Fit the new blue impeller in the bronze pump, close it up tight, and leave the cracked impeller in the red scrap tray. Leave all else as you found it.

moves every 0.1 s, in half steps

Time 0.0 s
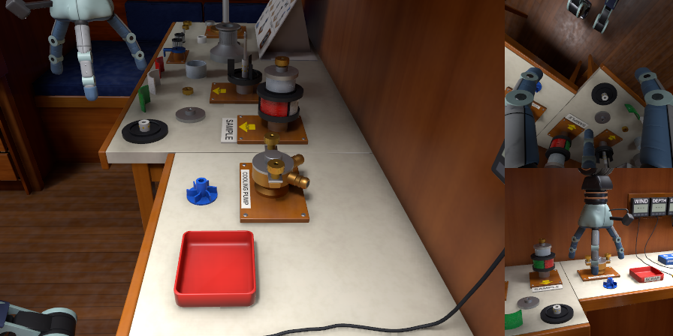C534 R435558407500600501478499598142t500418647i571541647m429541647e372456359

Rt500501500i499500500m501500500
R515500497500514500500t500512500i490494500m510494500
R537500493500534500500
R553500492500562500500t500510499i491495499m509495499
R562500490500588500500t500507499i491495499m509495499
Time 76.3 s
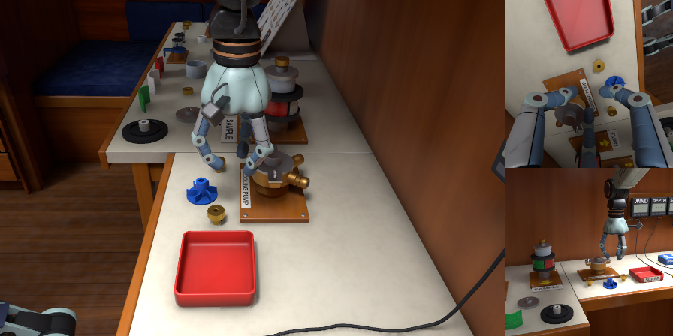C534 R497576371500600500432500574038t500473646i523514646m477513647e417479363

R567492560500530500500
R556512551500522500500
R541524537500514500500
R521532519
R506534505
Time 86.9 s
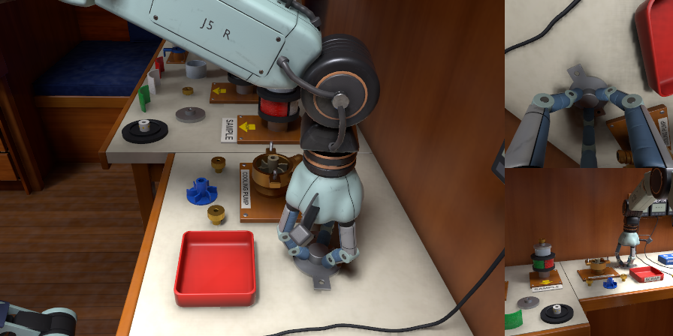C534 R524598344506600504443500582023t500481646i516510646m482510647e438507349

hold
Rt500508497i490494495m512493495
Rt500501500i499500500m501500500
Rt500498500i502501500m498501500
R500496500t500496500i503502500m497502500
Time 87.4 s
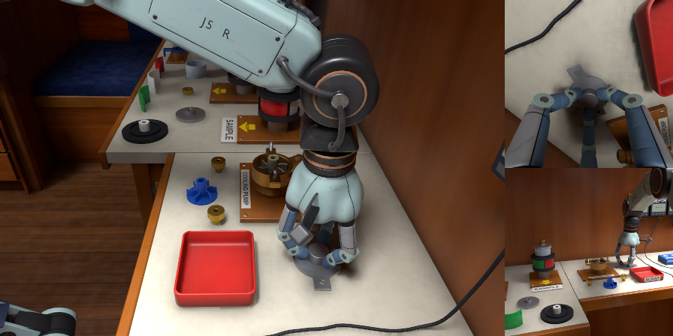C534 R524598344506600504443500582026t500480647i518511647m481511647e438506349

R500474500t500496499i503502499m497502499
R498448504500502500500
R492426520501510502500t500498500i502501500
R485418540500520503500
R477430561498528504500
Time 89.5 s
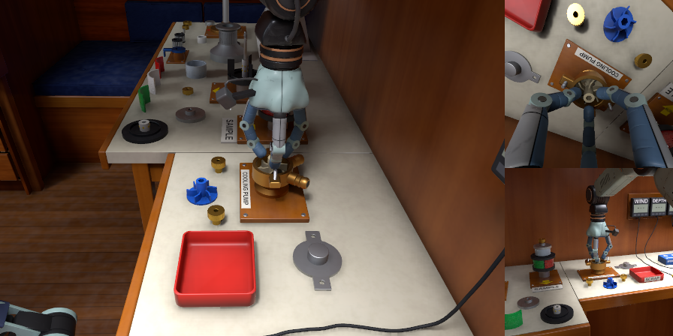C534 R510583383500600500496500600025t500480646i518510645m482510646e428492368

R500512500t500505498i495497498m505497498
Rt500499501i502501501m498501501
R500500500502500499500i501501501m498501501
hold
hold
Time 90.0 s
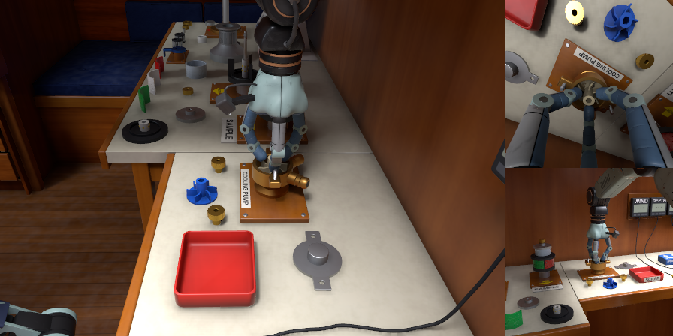C534 R510584383500600500496500600026t500479647i518510646m482511646e428492368

Rt500505500i497498500m504498500
Ri496498500
Rt500506500i496498500m504497500
Rt500505500i496498500m504497500
Rt500505500i496498500m504497500
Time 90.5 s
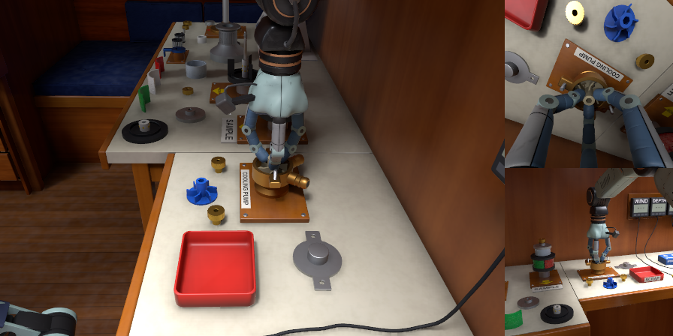C534 R510584383500600500496500600014t500486647i513508647m486508647e428492368

Rt500500499i496498500m504498500
Rt500504499i498498499m503499499
Rt500509496i492495495m509495495
Rt500514493i486492491m514492491
Rt500515492i484491490m516491490
R501496502
R501482502i485491491
R500464500
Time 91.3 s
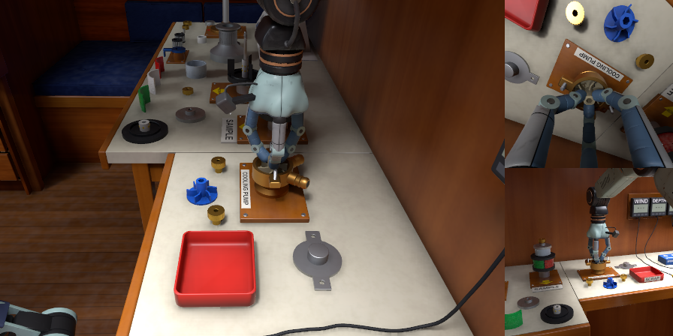C534 R510583383500600500496500600010t500488647i512507646m489507646e428492368

R497452495
R491452484
R480466455
R468486424
R461496407
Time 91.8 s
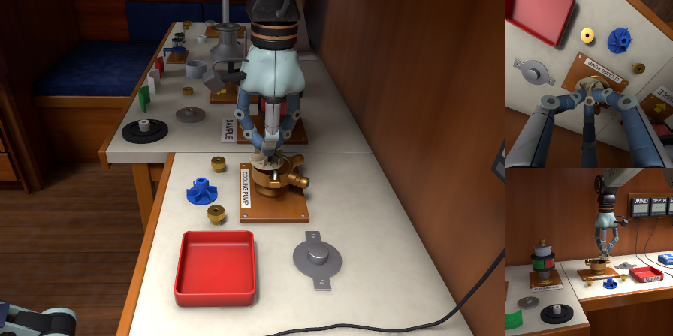C534 R506573373500600500496500600010t500488647i512507646m489507646e422484363

R458500402
R457500401
R457502401
R459514404
R465530417
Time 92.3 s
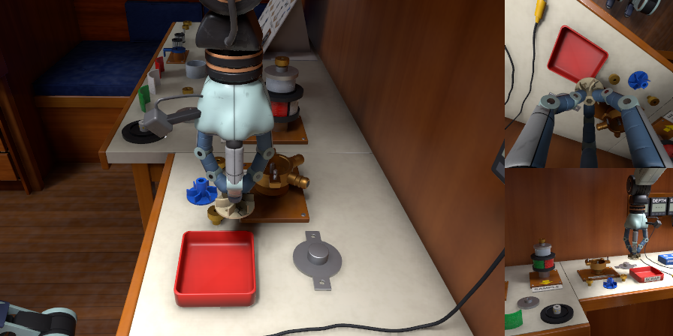C534 R494574346501600501496500600010t500488647i512507646m489507646e414476353

R476542441
R488544472
R496528491t500513493m515490490
hold
R500500500
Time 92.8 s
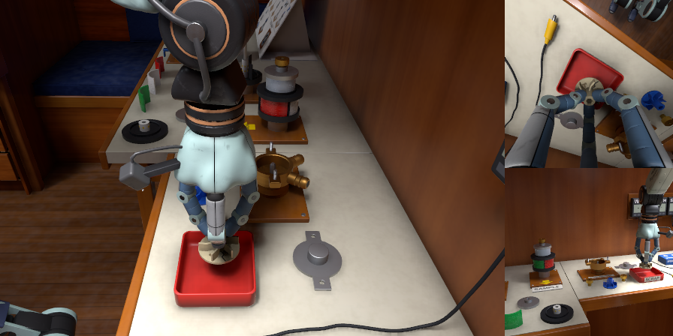C534 R491583337500600500496500600010t500488647i512507646m488507646e415477350

hold
R500502500
R502518499
R503534498
R502540499
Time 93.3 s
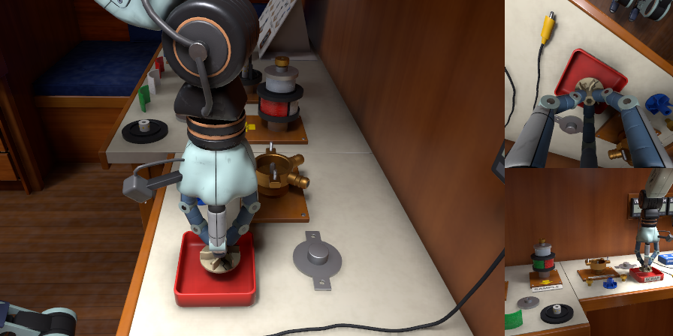C534 R491588337500600500496500600010t500488647i512507646m488507646e417478350

R500538500
R500528500
R500520500
hold
R500502500
hold
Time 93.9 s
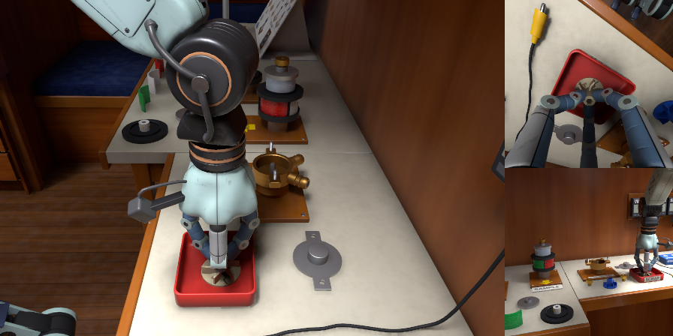C534 R491593337500600500496500600010t500488646i512507646m488507646e420481350

hold
Rt500507497i492495496m508495496
R500500500500502500500t500501500i499500500m501500500
Rt500498500i502501500m498501500
R500496500t500496500i504502500m497502500
R498472501t500491499i507503499m494503499
R499444506i507503500m494503500
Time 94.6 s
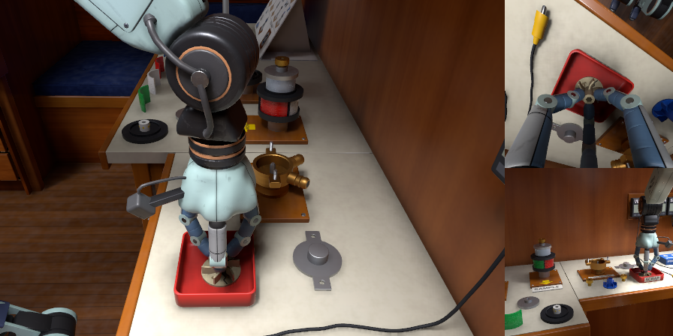C534 R491591337500600500497500600019t500483647i516509646m485509646e418480350

R491430529t500495500i503502500m496502500
R484428558t500499500
R480454583501502502500
R476482598501504502500
R475496603500506500500
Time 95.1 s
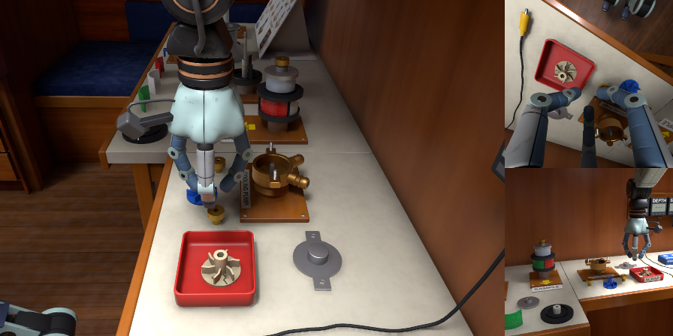C534 R487577354500600500498500600028t500478646i519511646m481511646e409472357

R474502605500506500500
R475516599
R478530587501502502500
R486542556501502502500
R494546526
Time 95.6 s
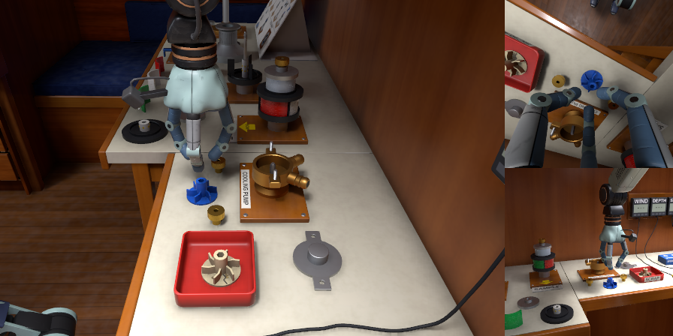C534 R480583379500600499502501600028t500478646i519511646m481511646e408472365

R497530507
hold
hold
hold
R502518499500502500500
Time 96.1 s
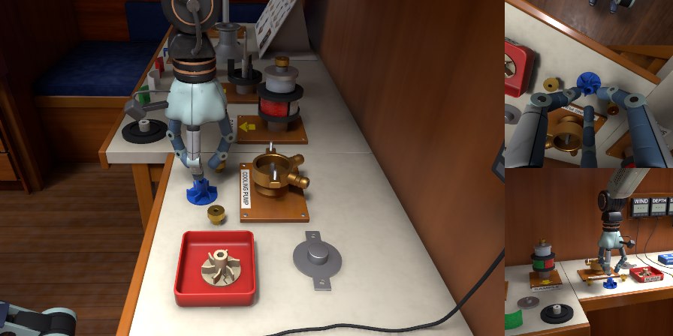C534 R480586380500600500502500600028t500478646i519511646m481511646e410473366

R503536500500504500500
R503538500
R500530500
R499516498
hold
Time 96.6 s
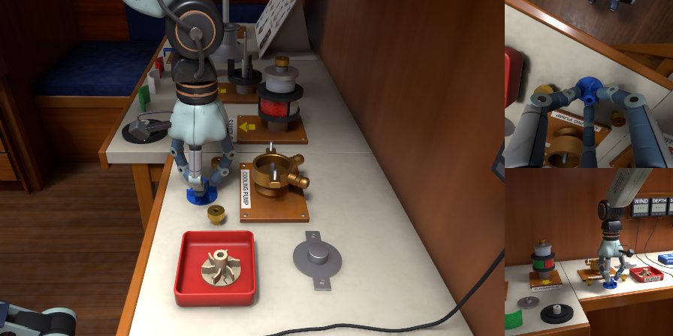C534 R480594379500600500504500600028t500478646i519511646m481511646e413476366

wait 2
Rt500505500i497498500m504498500
hold
Rm504498500
Rt500505500i497498500m504498500
Ri497498500m504498500
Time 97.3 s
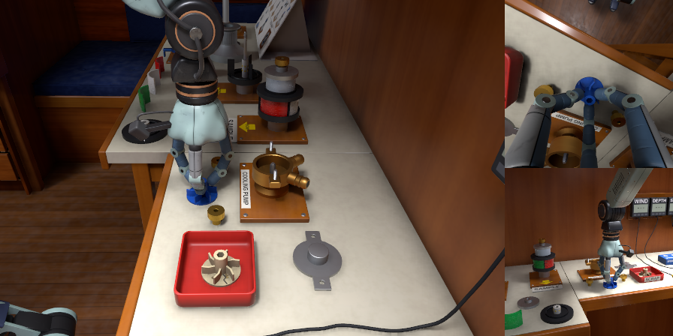C534 R480594379500600500504500600018t500484646i516509646m485509646e413476366

Rt500504500i497498500m504498500
Rt500505500i497498500m504497500
Rt500502499i498499499m502498499
Rt500506497i492495496m508495495
Rt500510494i486491492m514492491
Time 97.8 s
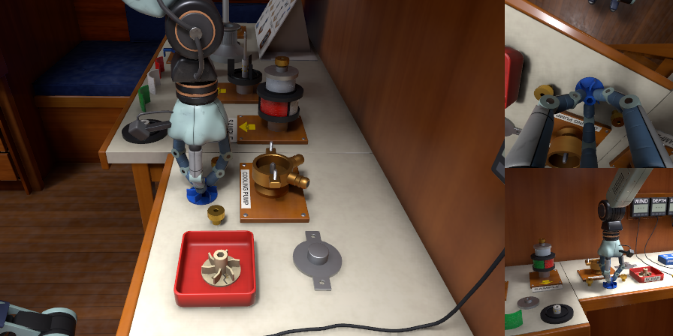C534 R480594379500600500504500600012t500487646i513508646m489507646e413476366

R501486502t500512493i485491491m516491490
R503458500m515491491
R516434501
R536418502500498500500
R558422506500496500500
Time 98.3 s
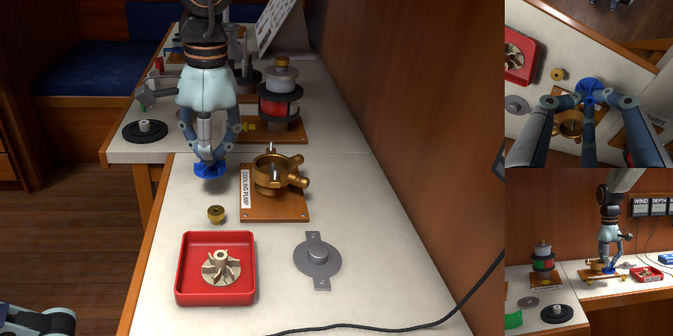C534 R486579380500600500503500600010t500488646i513508646m489507646e410474365

R580440509500494500500
R593464510500494500500
R595490509500494500500
R579510508
R551528506499498498500
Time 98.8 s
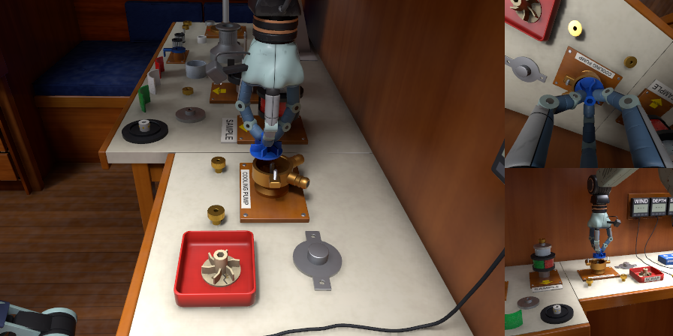C534 R508574382499600500498500600010t500488646i513508646m489507646e424487367

R524526503500498497500
R508514501
hold
hold
hold
R498510501500498500500
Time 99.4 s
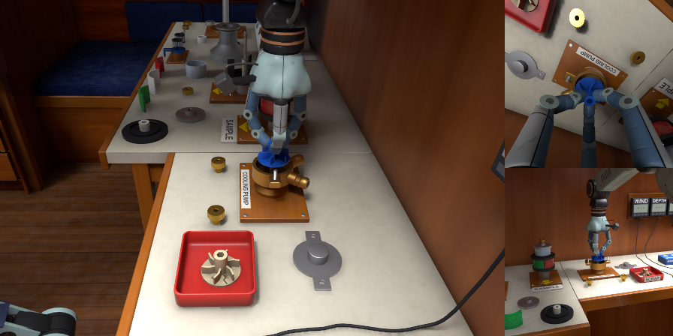C534 R510577383500600500497500600010t500488646i513508646m489507646e427490368

R498522501
R500526500
R500526500
R500524500
R500518500
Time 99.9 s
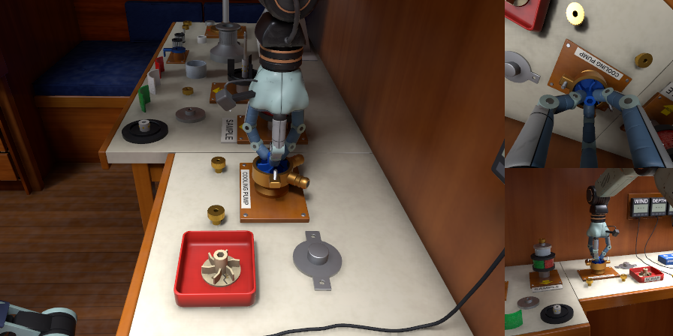C534 R510584383500600500496500600010t500488646i513508646m489506646e428492368

R500510500
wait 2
Rt500506497i492496496m508496496
Rt500501500i499500500m501500500
R500500500t500498500i502501500m498501500
R500496500t500496500i504502500m497502500
R500474500t500489500i509505500m490506500
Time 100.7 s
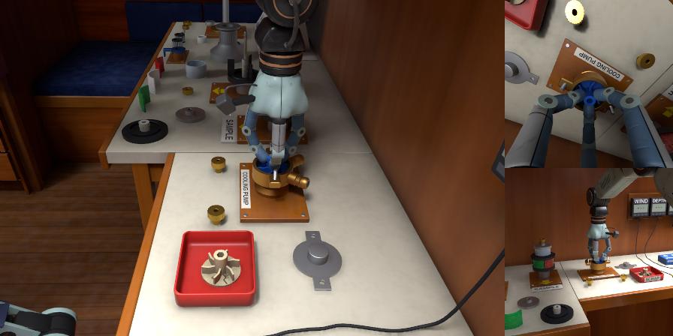C534 R510584383500600500496500600015t500485646i515509646m487508646e428492368

R503450493500498500500t500488500i510506500m489506500
R511452470500492500500i506504500m492505500
R521468443500486500500
R531484419500476500500
R537496403500468500500
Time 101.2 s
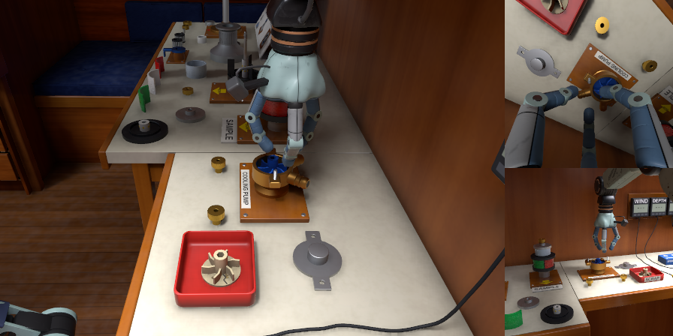C534 R514574371500600500485500599037t500473646i523514646m477514646e429492363

R538504397500464500500
R538512402500464500500
R533536415500466500500
R526560430500470500500
R516564457499480498500
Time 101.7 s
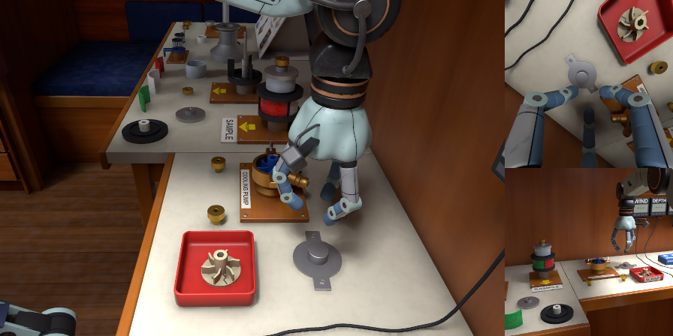C534 R523580348500600501457499590038t500473646i523514646m477514646e438505352

R506556481499490498500
R502530496
hold
hold
hold
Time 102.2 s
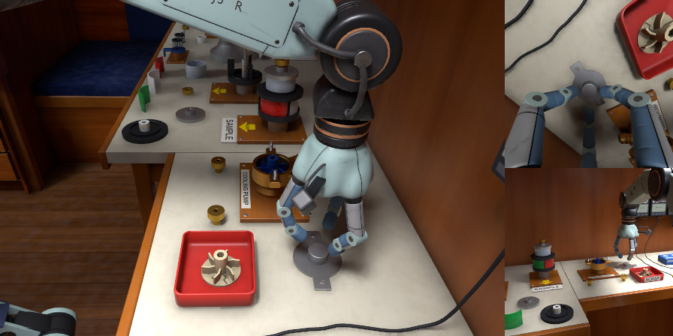C534 R525590344500600500450500587038t500473646i523514646m477514646e439508350

R500518503500498500500
R500536503498496501500
R500538500
R500530500500498500500
R500516500
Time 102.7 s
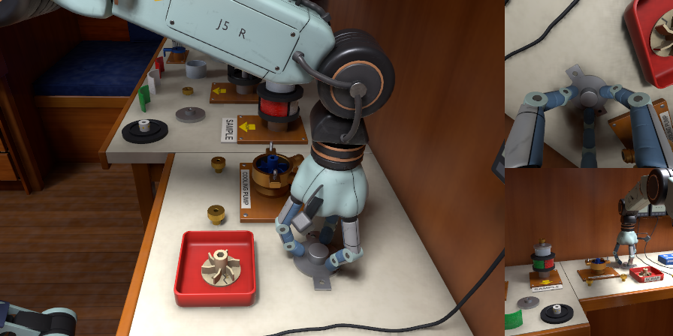C534 R524597344500600500449500586038t500473646i523514646m477514646e440511351

hold
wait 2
Rt500504500i497498500m503498500
hold
Rm503498500
Rt500504500i497498500m504498500
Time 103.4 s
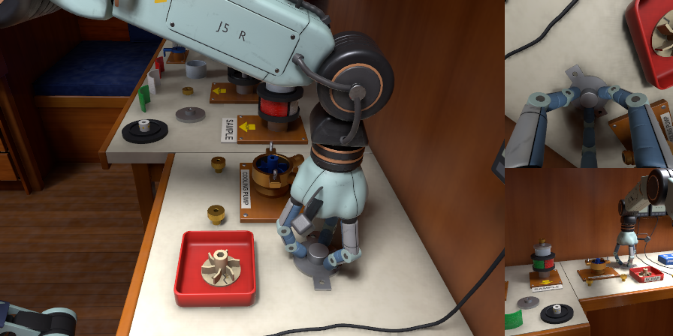C534 R524598344500600500448500586031t500477646i520512646m480512646e441511351

Rm504498500
Rt500504500i497498500m504498500
Rt500499500i497498500m499500500
Rt500502499m503498498
Rt500508496i491494495m511493494
Rt500512495i487492493m516491492
R498486501
R498460504i488494494m514492494
